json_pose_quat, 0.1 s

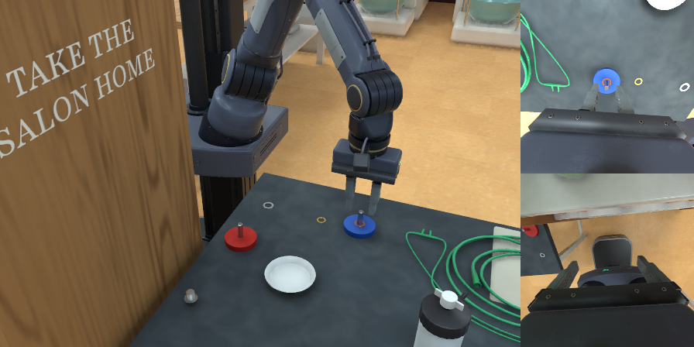R 375 34 257, 0 0 -100, 0 -100 0, 110. L 316 544 56, 0 0 -100, 0 -100 0, 31. Camera 1053 675 605, -76 -35 -55, -40 92 -2
{"right": {"position": [0.375, 0.034, 0.257], "rotation": [0.001, 1.000, 0.000, -0.001], "gripper": 0.110}, "left": {"position": [0.316, 0.544, 0.056], "rotation": [0.002, 1.000, 0.000, 0.000], "gripper": 0.031}}

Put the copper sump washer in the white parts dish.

{"right": {"rotation": [0.000, 1.000, 0.000, -0.001]}, "left": {"position": [0.317, 0.544, 0.051], "rotation": [0.001, 1.000, -0.001, 0.001]}}
